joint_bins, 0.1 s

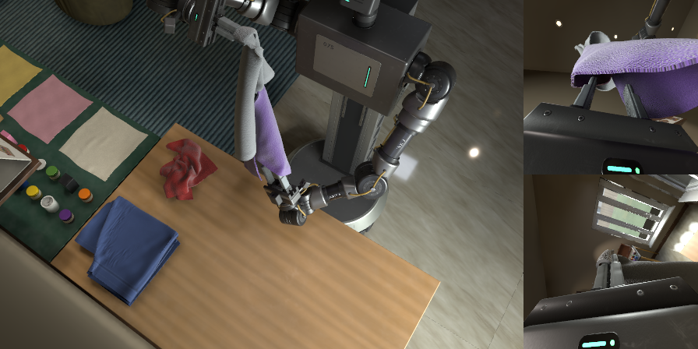R joints 132 38 -85 75 -13 56 4, 500 -100 1667, 0 100 -8, 50 -7 -86, 2. L joints 35 -2 -64 57 62 79 14, 499 -34 1124, -11 -46 88, -5 -89 -46, 48. Torso joints 806. Base. Camera 1091 356 2482, -37 -27 -89, -54 84 -3

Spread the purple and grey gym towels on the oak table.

128 129 128 129 128 127 128 0 131 127 122 128 133 122 123 119 129 128 128 128
